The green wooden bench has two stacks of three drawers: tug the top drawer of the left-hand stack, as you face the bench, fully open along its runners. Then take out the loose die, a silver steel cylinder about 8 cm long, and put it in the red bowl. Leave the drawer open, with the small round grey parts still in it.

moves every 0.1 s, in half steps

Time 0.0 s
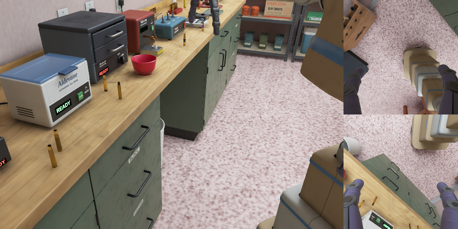C531 R522550461500600500540499409126t500426646i500574647e563470499 L554550290500600500459500591126t500575646i500426647e609477296

R504498500t500501500i500499500 L504498500
R500504502500498502500t500512500i500488500
R496512506498494504500
R490530514496488510500t500510499i500490499
R482552524496482516500t500507499i500490499
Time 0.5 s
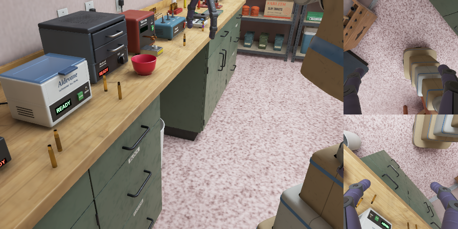C531 R520555463495600498546500411105t500439646i500560647e563472502 L554550290500600500459500591126t500575646i500426647e609477296

R476568528496476522500t500506500i500489500
R474572528496474526500t500505500i500488500
R474570524496472528500t500506500i500488500
R476568520496470528500t500507500i500488500
R480564516496472528500t500508500i500488500
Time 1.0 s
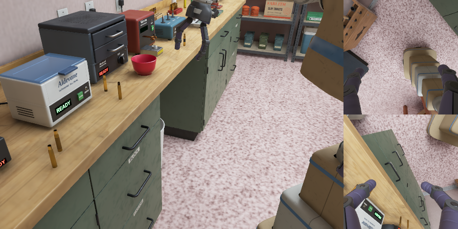C531 R512575470475596490566510425076t500449646i500542647e561489516 L554550290500600500459500591126t500575646i500426647e609477296

R484562512498474530500t500508500i500488500
R484562508500474532500t500508500i500488500
R488562502500472532500t500508500i500488500
R490564500502472530500t500509500i500488500
R490570498502474530500t500512500i500495500
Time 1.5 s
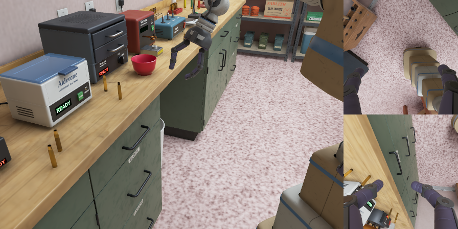C531 R507593470453586481577529444045t500463646i500525647e566508526 L554550290500600500459500591126t500575646i500426647e609477296

R486576496500478532500t500512500i500495500
R480582494503480534500t500512500
R472588494505480534500t500502500i500495499
R466594493507480536500t500509497i500483494
R462592489509480536500t500504499i500495499
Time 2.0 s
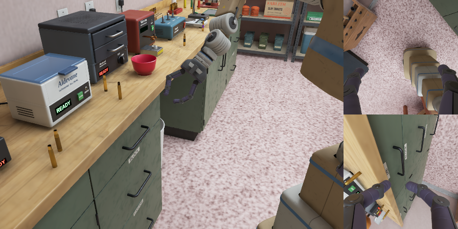C531 R499616468435571473575553460019t500477645i500513644e563524526 L554550290500600500459500591126t500575646i500426647e609477296

R458594487511480536500t500511497i500489496
R456590487511482534500t500500502i500509503
R458582487508484532500
R466558489506490524500
R478538492504494516500
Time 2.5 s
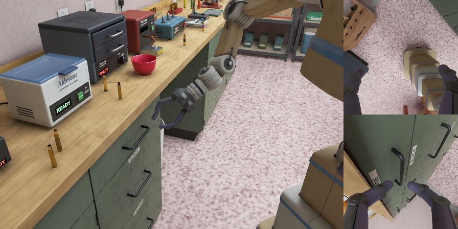C531 R488637464423555468563573475025t500479646i500520646e562553518 L554550290500600500459500591126t500575646i500426647e609477296

R490518496504496510500
R498504500
hold
hold
hold
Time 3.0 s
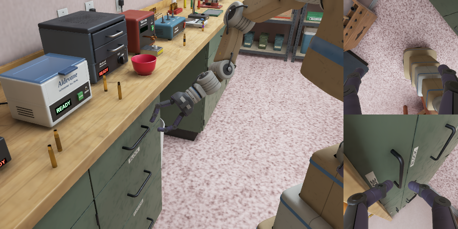C531 R487638464422553468561575477025t500479646i500521646e562557516 L554550290500600500459500591126t500575646i500426647e609477296

hold
R504496498
R504494498
R504494498
hold
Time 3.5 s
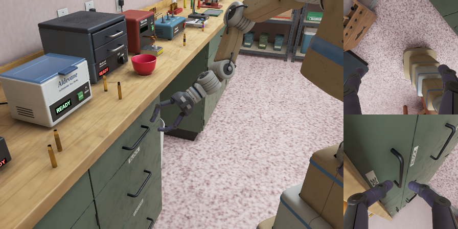C531 R487638464422553468561575477025t500479646i500521646e562557516 L554550290500600500459500591126t500575646i500426647e609477296

hold
R494502496
R486510492
R474520486
R464524485
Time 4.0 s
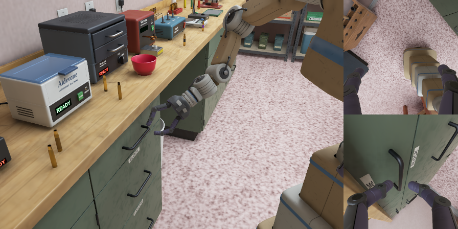C531 R483642462422553468561575477025t500479646i500521646e561560514 L554550290500600500459500591126t500575646i500426647e609477296

R466522485
R470518486t500506500i500495500
R478514488
R480510490t500506500i500495500
R486508492t500506500i500495500
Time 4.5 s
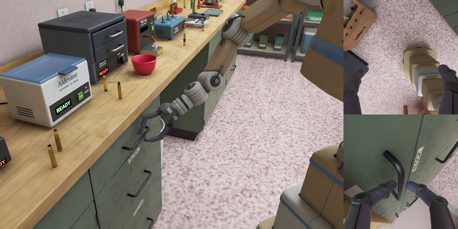C531 R475647459422553468561576477014t500485646i500516647e558567507 L554550290500600500459500591126t500575646i500426647e609477296

R490504494t500506500i500495500
R494502494t500506500i500495500
R496502496t500506500i500495500
R496502496t500505500i500495500
R496502496t500501500i500495500
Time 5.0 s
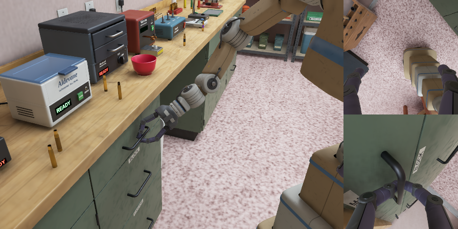C531 R473649458422553468561575477000t500493647i500509647e557568504 L554550290500600500459500591126t500575646i500426647e609477296

Rt500500499i500495500
Rt500508497i500491496
Rt500517492i500481489
Rt500518491i500478487
Rt500511495i500487494
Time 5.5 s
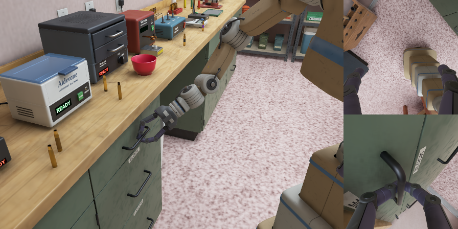C531 R472649458422553468561575477000t500495646i500506646e557569503 L554550290500600500459500591126t500575646i500426647e609477296

R510496496t500503499i500498499
R518496494498500500500
R526496490t500503498i500498498
R536496485498498500500t500512493i500486492
R552496481498496500500t500521487i500474483
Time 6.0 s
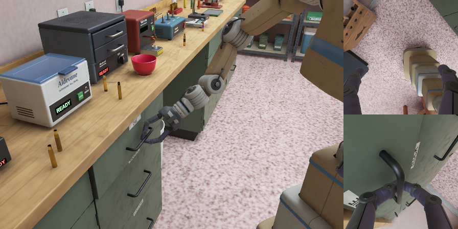C531 R477649456422553467562575476000t500494646i500506645e559569505 L554550290500600500459500591126t500575646i500426647e609477296

R568498475498496498500t500524484i500470479
R584498469496496498500t500518489i500478487
R595498465496496498500t500511494i500488494
R601498462496496498500t500504498i500497499
R601498460496496500500t500501499i500502501
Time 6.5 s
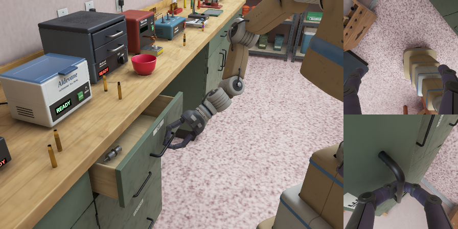C531 R499649447424554463564573476000t500493646i500506645e565569509 L554550290500600500459500591126t500575646i500426647e609477296

R599498461494496500500
R601498460494496498500t500511494i500490494
R601498460496496498500t500521488i500476485
R601498460496494500500t500525485i500472481
R599498461494494500500
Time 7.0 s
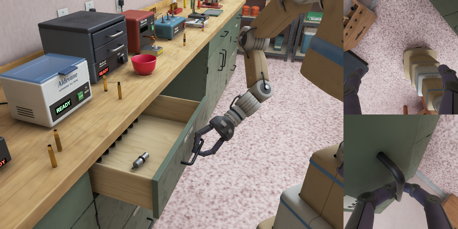C531 R523649438426553458565572475000t500493645i500503643e575575508 L554550290501600500459500591126t500575646i500426647e609477296

R599498463t500524486
R601498460496496498500t500496501i500504504e544530481
R597498461496496498500e542528479
R589498465494496500500t500499500i500506503
R580498469496496500500t500512495i500491495
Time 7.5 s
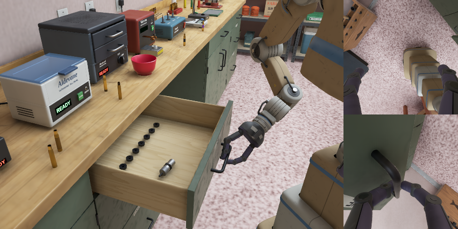C531 R547649428428552454567570474004t500487647i500507646e586582504 L554550290500600500459500591126t500575646i500426647e609477296

R566498475498498500500t500523488i500477485
R554498479498498500500t500526485i500471480
R544498483498498500500t500523487i500474483
R536498487
R534498487498498498500
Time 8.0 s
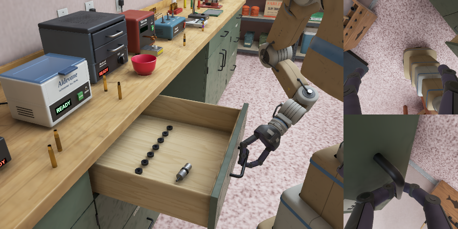C531 R557649424429551452568569474000t500492645i500502643e594585501 L554550290500600500459500591126t500575646i500426647e609477296

R532498488
R530498490
R532498490
R532496488t500525486
hold
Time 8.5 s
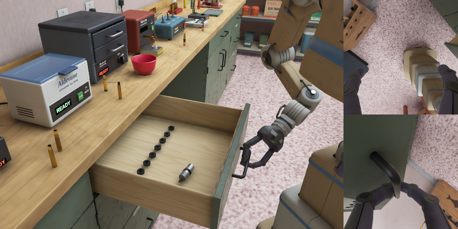C531 R559649423429551452567569473000t500489647i500500643e596586499 L553550290501600500459501591126t500575646i500426647e609477296

R528496490
hold
Rt500521489i500482488
R524492496t500507497i500493496
R520488504t500499500i500501500
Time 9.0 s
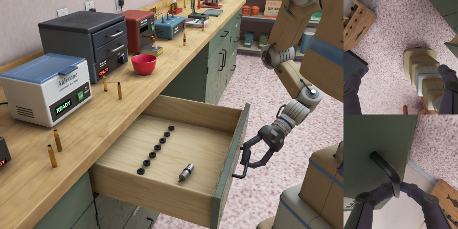C531 R560649423429552452568568474000t500487648i500501644e596586500 L554550290500600500459500591126t500575646i500426647e610477296

R516486506t500498500i500503500
R510486508t500498499i500504500
R502492508500500502500t500493497i500515500
R498496508t500493497i500518501
R498496506i500515501
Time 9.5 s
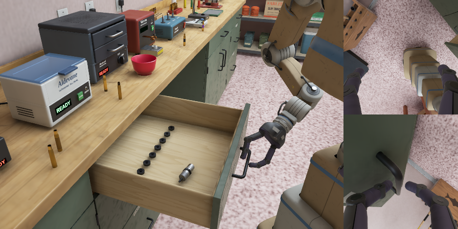C531 R561647425429551451568569474025t500477646i500518645e596584502 L554550290500600500459500591126t500575646i500426647e609477296

R500494502t500501500i500506501 L502498500
R508486500
R516474500498500498500i500499501e514490514
R518450492492498494500
R510426482486496488500t500494500i500505500
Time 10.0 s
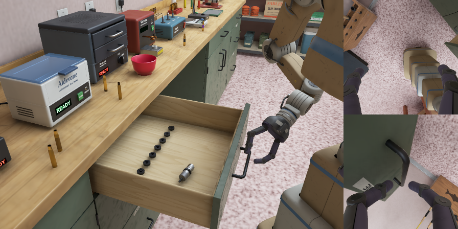C531 R563639424432552449570565472026t500478646i500521647e597582505 L554550290500600500459500591126t500575646i500426647e609477296

R486414470482494480500i500506500
R459410465478494476500
R435418465478496470500
R422436471482498468500
R408458479489500466500
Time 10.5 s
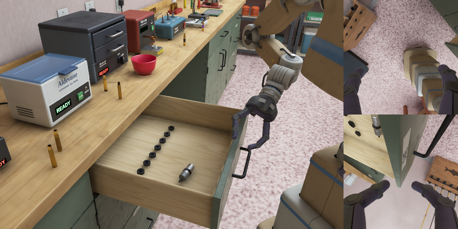C531 R549620415447557437585540465038t500472646i500527646e580573512 L554551290500600500459500591126t500575646i500426647e609477296

R400480489499504466500
R402504501512508468500
R406524509518510470500
R412538513524512470500 L504498500
R420546513526512470500
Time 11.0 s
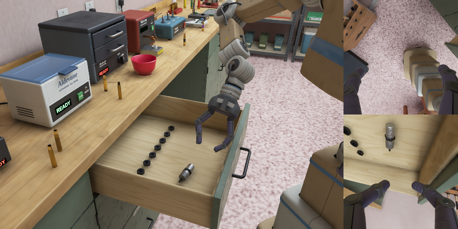C531 R524625416461577449590520461038t500472646i500527646e552555510 L554550290500600500459500591126t500575646i500426647e609477296

R434546509528512470500
R450540503528512472500
R466532501528512472500e443500413
R476526500528514472500
R482518498530514474500
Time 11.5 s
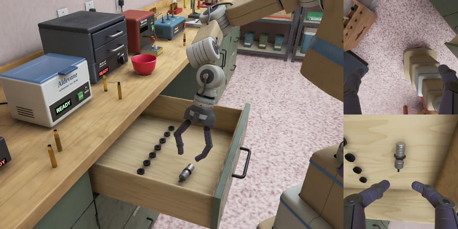C531 R513635418479594472588506453038t500472646i500527646e537555492 L554550290500600500459500591126t500575646i500426647e609477296

R488512498528514474500
R496504498524512478500
R500500498518508482500
R502498500512504490500
R504498500506502496500e492492478
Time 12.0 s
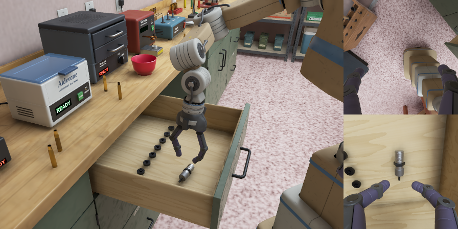C531 R512637418493599489585500447038t500472646i500527646e531554475 L554550289500600500459500591126t500575646i500426647e610477296

hold
hold
hold
hold
R502498502
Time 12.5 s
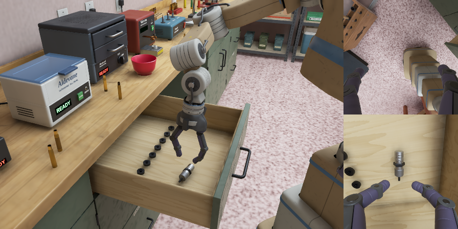C531 R512637418493599489585500447038t500472646i500527646e530553475 L554550290500600500459500591126t500575646i500426647e610477296

R502500502
hold
R502498500
hold
hold
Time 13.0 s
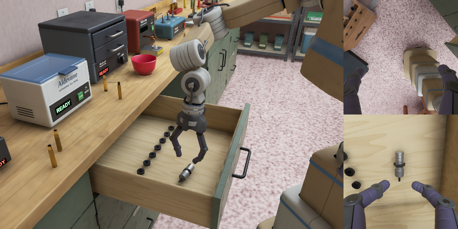C531 R512637418493599489585500447038t500472646i500527646e530553475 L554550290500600500459500591126t500575646i500426647e609477296

R500506500
R500516500500498500500
R500532500500496500500
R498544500500496500500
R498544500
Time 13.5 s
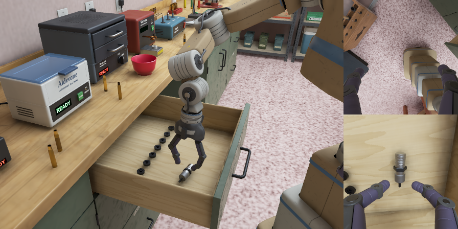C531 R511646418493599489586500449038t500472646i500527646e532556473 L554550290500600500459500591126t500575646i500426647e609477296

R500536498500498502500
R500532498t500505499i500492498
R500530496t500504500i500496500
R502524498t500511500i500489500
R502518498t500510501i500490501
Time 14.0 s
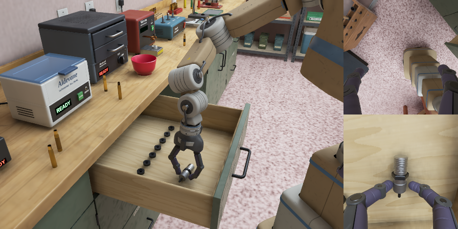C531 R510654417493599489586501449026t500478646i500521646e533560470 L554550290500600500459500591126t500575646i500426647e610477296

R500508500t500506500i500495500
R502500500t500507497i500488495
Rt500515492i500475488
Rt500522488i500467481
R502494500i500468482
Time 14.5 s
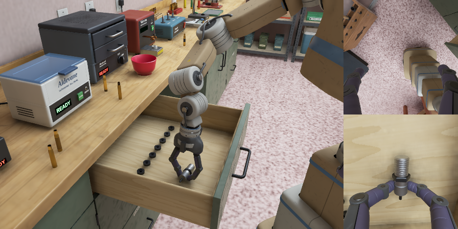C531 R510655417493599489586501449015t500484645i500516646e534561470 L554550290500600500459500591126t500575646i500426647e609477296

R502484502t500522489i500467482
R500470506498500500500
R494450522496502500500
R487436540494504500500
R479430560492506500500
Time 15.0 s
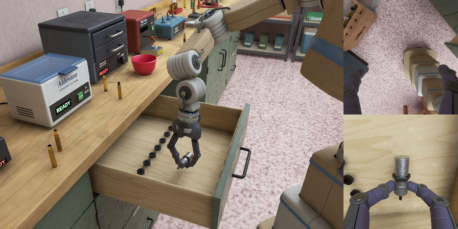C531 R508644423492599486585499448015t500484645i500516646e533557477 L554550290500600500459500591126t500575646i500426647e610477296

R473432576490506502500
R471436584488508502500
R471440586488508502500
R471444588488508502500
R469442590488510502500
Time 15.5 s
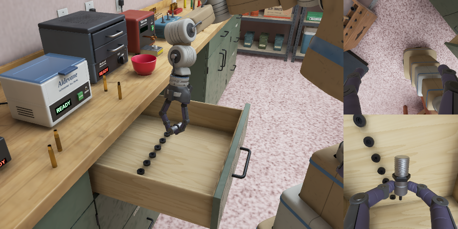C531 R500629446488596476581495442015t500484645i500516646e539545501 L554550290500600500459500591126t500575646i500426647e609477296

R473442586488512502500
R475440584488512504500
R477438582488512506500
R477434584488516508500
R477434582490516510500
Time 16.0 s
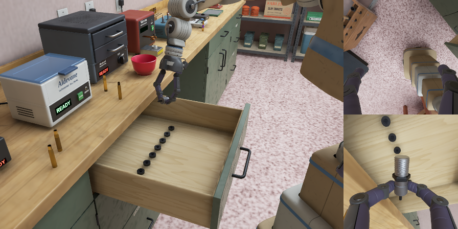C531 R493613468479592467573493433015t500484645i500516646e550533517 L554550290501600500459500591126t500575646i500426647e609477296

R475434584490518512500
R473440586490520512500
R473446586492520514500
R471448590492520516500
R469450590492520516500
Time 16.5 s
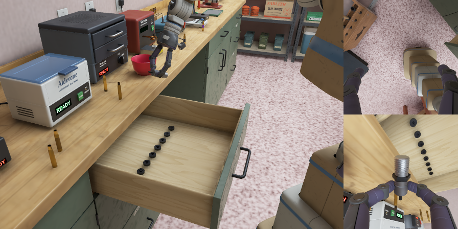C531 R485598492462586465561495421015t500484645i500516646e563522526 L554550290500600500459500591126t500575646i500426647e609477296

R469454588492520518500
R467456588492520518500
R467458592494520518500e518496510
R467460590494520520500
R469464578494518518500
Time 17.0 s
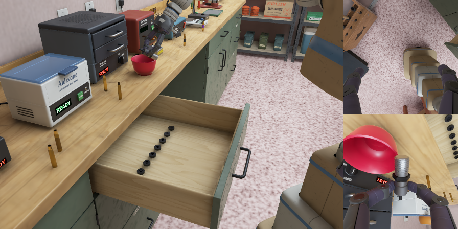C531 R475588516443576469547499412015t500484645i500516646e570518529 L554550290500600500459500591126t500575646i500426647e609477296

R475470570496516514500
R481478550496512510500
R490486528498506508500
R498490512
R502494504500502502500
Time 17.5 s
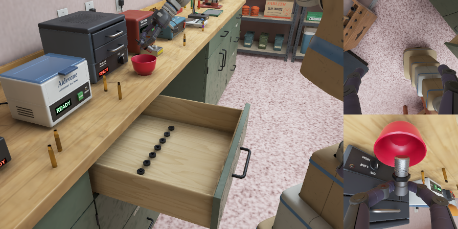C531 R471584526435571471541500409015t500484645i500516646e570518529 L554550290500600500459500591126t500575646i500426647e609477296

hold
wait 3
R504494496
hold
hold
hold
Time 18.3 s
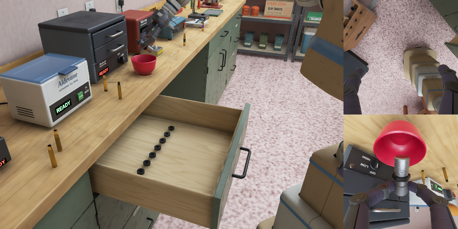C531 R471584526435571472540500408015t500484645i500516646e570518529 L554550290500600500459500591126t500575646i500426647e609477296

R504504498
R502516498
R498532498
R494544498
R496554498
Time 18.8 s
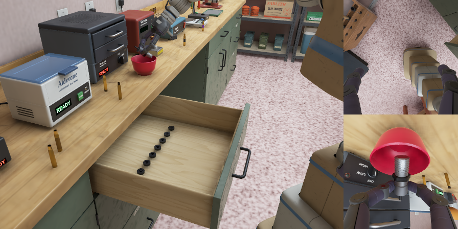C531 R469593526435571471540500408015t500484645i500516646e567521528 L554550290500600500459500591126t500575646i500426647e609477296

R498552498
R500540498
R502528498t500517493i500474488
R504518500t500506498i500490497
R504512500t500499500i500501500
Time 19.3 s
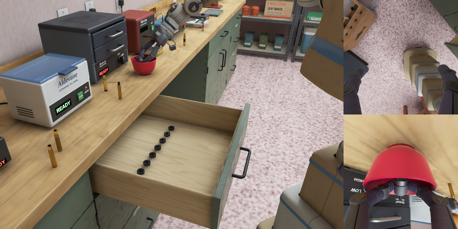C531 R469602526435571471540500408017t500483645i500517646e563525527 L554550290500600500459500591126t500575646i500426647e609477296

R504506500t500497500i500503500
R502500498t500497500i500503500
hold
Ri500502500
R504494498
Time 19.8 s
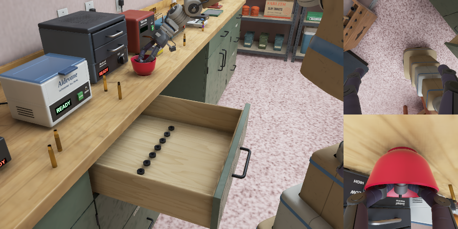C531 R469603526435571471540500408022t500480645i500519646e563526526 L554550290500600500459500591126t500575646i500426647e609477296

R506486500
R508474502i500502500
R512454504t500499500
R518436506500500502500t500493500i500506500
R522422510498500504500t500488501i500511501
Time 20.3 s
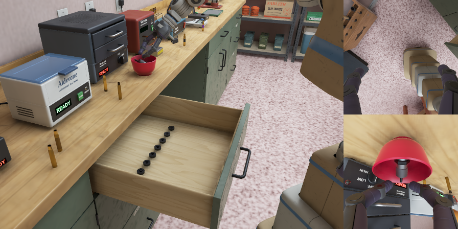C531 R471593527434570472540500408032t500476645i500524646e567521529 L554550290500600500459500591126t500575646i500426647e609477296

R522416512t500489501i500510501
R522416512496498504500i500507500
R520426510496498506500
R516448508496500506500
R512468504498500504500i500501500
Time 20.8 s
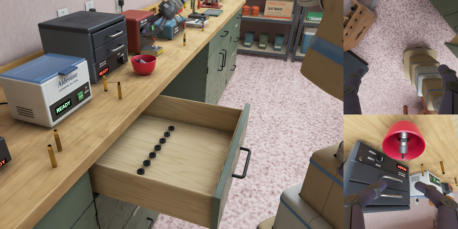C531 R476576530432566470540499408049t500467646i500533646e577513531 L554550290500600500459500591126t500575646i500426647e609477296

R506484502
hold
R502496498
hold
hold
